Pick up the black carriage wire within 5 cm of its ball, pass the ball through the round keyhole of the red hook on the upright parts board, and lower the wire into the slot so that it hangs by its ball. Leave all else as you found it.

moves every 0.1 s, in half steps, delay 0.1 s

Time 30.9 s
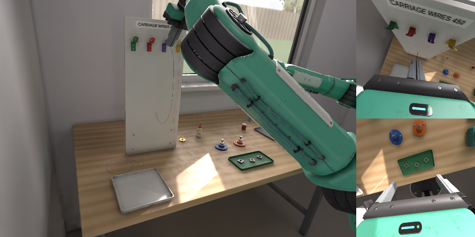C523 R596586464501600500595499532110e686550467 L494515451464584539582509556001e518506343

hold
hold
hold
hold
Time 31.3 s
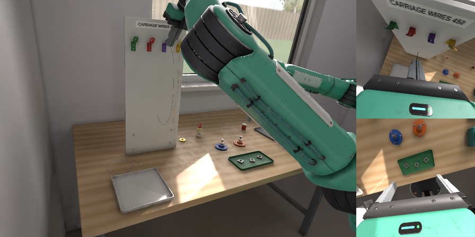C523 R596586464501600500595499532110e686550467 L494515451464584539582509556001e518506343

hold
hold
hold
hold
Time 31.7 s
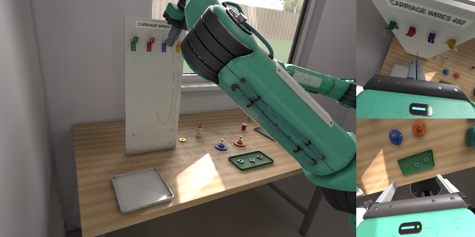C523 R596586464501600500595499532110e686550467 L494515451464584539582509556001e518506343

hold
L494500498500502500500
L484502498
L472506500500502500500
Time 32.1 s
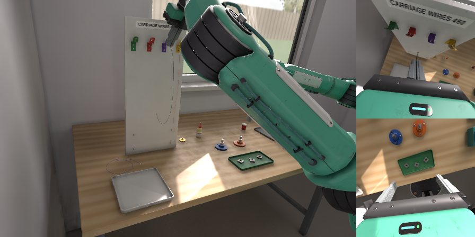C523 R596586464501600500595499532110e686550467 L493515451464584540583509555001e517507344

L464508502500502500500
L464508508502502500500
L468504512502504500500
L478500510
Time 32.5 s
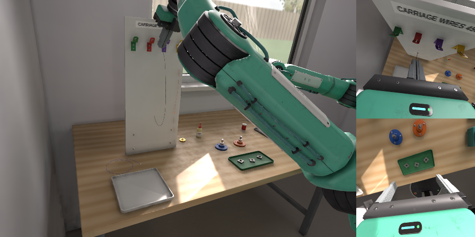C523 R596586464501600500595499532110e686550467 L484517453465584541584509554001e516509346

L490500508
L498498504
hold
hold
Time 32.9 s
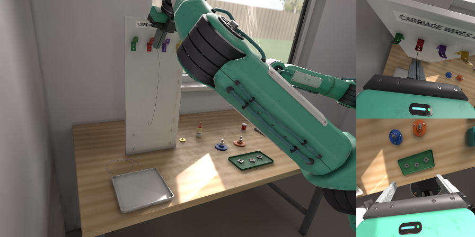C523 R596586464501600500595499532110e686550467 L482518455465584541584508553001e516509347

hold
hold
hold
hold
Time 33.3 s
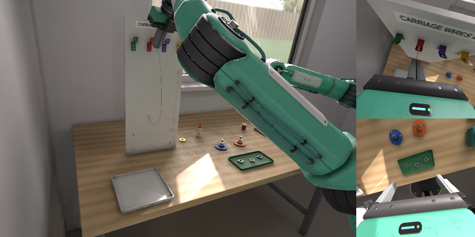C523 R596586464501600500595499532110e686550467 L482518455465584541584509553001e516509347

hold
hold
hold
hold
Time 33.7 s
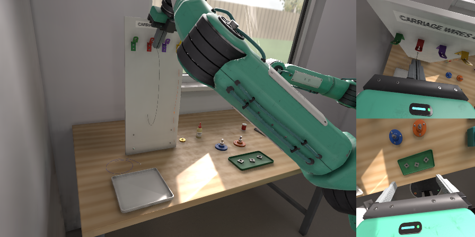C523 R596586464501600500595499532110e686550467 L482518455465584541584509553001e516509347

hold
hold
hold
hold
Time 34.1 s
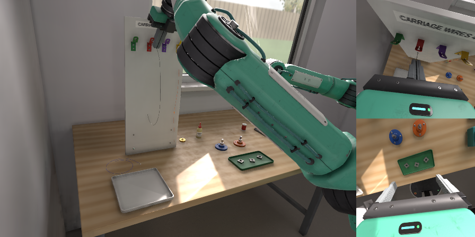C523 R596586464501600500595499532110e686550467 L482518455465584541584509553001e516509347

hold
hold
hold
hold
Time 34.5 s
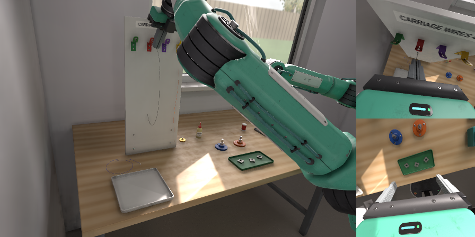C523 R596586464501600500595499533110e686550467 L482518455465584541584509553001e516509347

hold
L500494500
L500492504
L500490504
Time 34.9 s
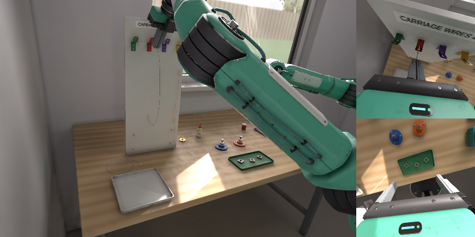C523 R596586464501600500595499532110e686550467 L481517455465584541584508553001e517509348

L500492504
L500492504
L500492504
L500492504
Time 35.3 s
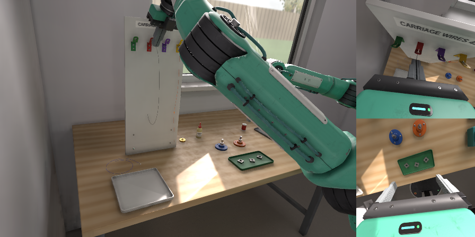C523 R596586464501600500595499532110e686550467 L481516457465584541584509553001e518508350

L500494504
L500498504502500502500
L500502506506500504500
L500506506512500506500
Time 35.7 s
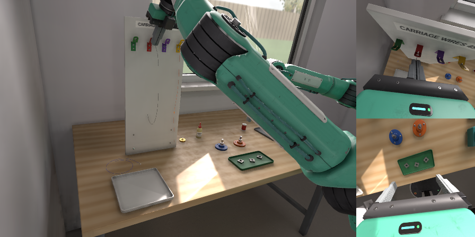C523 R596586464501600500595499532110e686550467 L480516458465584542584509553001e517508350

L500508504518500508500e478526476
L500510504522500510500
L498510506522500512500
L500508506522500512500
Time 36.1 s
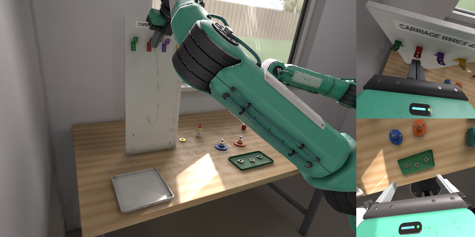C523 R596586464501600500595499532110e686550467 L479518460460575553584506555001e513514343

L502508504522500512500
L502508502520502510500
L504506500516502506500
L504502500508500504500
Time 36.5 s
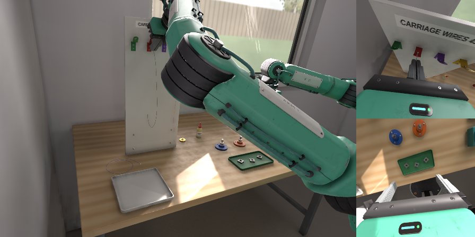C523 R596586464501600500595499532110e686550467 L479520461455563563583505555001e510518338

hold
L504496500500500500500
hold
hold
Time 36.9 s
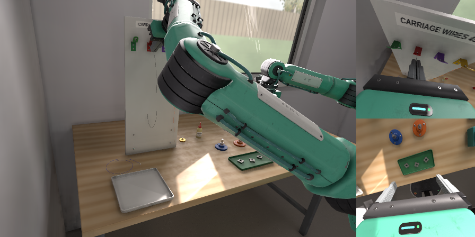C523 R596586464501600500595499532110e686550467 L479521461454561565583504555001e509519336

hold
L504498498
hold
L504498498500500500529
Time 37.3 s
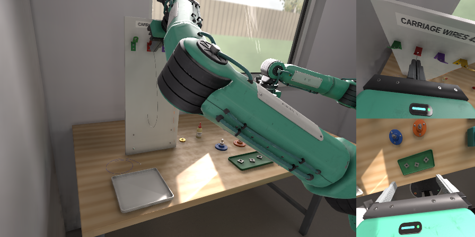C523 R596586464501600500595499533110e686550467 L479521461454561565583504555001e509519336

hold
hold
hold
hold
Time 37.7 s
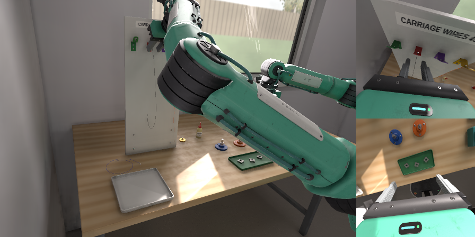C523 R596586464501600500595499532110e686550467 L479521461454561565583504555030e509519336

hold
hold
hold
hold
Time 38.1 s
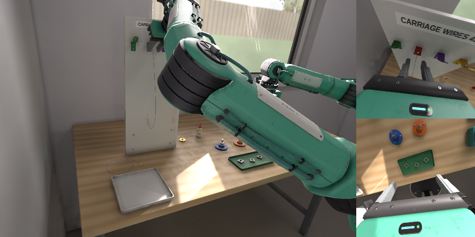C523 R596586464501600500595499532110e686550467 L479521461454561565583504555030e509519336

hold
L506504492
L510510486
L514514474
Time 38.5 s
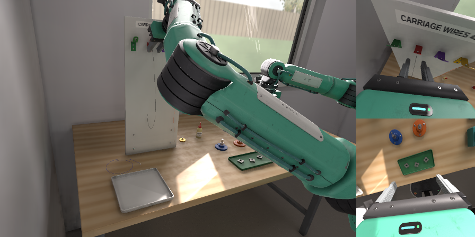C523 R596586464501600500595499532110e686550467 L479522460454561565583504555030e508520335

L522514460
L532508442
L538500432
L534498440
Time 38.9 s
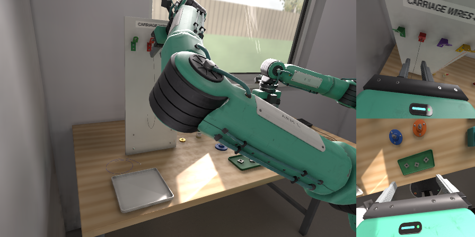C523 R596586464501600500595499533110e686550467 L484525450454560565583504555030e507524328

L524498460
L512498482
hold
L504498498
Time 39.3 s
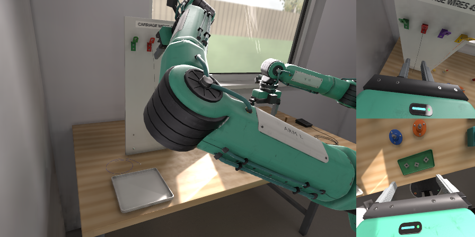C523 R596586464501600500595499532110e686550467 L487525443454561565583504555030e505528321

hold
hold
hold
hold
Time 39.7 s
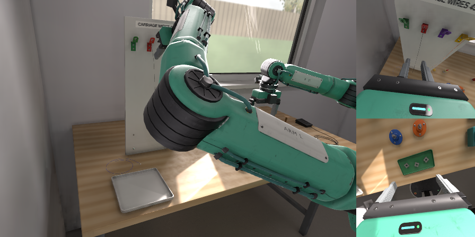C523 R596586464501600500595499533110e686550467 L487525443454561565583504555030e505528320

hold
hold
hold
hold
